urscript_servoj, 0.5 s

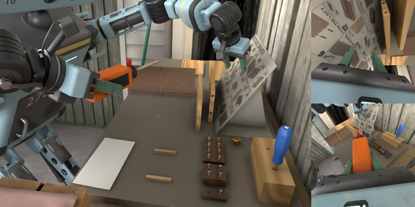R joints 148 71 -96 116 137 -48 146, 480 -188 334, 27 84 -47, 95 -31 1, 42. L joints 147 26 -115 65 86 -94 102, 673 317 236, 19 46 -86, -93 37 -1, 52. Torso joints 342. Base. Camera 769 -603 551, -36 81 -46, 92 40 0
servoj([2.5902, 1.2406, -1.6739, 2.0282, 2.3911, -0.8433, 2.5434]) # right
rq_move(158) # right
servoj([2.5583, 0.4478, -2.0039, 1.1378, 1.5059, -1.6401, 1.7811]) # left
rq_move(134) # left
set_torso([0.342])
set_base([0.000, 0.000, 0.0000])

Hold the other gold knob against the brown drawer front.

servoj([2.5917, 1.2373, -1.6736, 2.0293, 2.3901, -0.8404, 2.5473]) # right
rq_move(181) # right
servoj([2.5587, 0.4532, -2.0039, 1.1425, 1.5049, -1.6367, 1.7812]) # left
set_base([-0.006, -0.051, -0.1654])
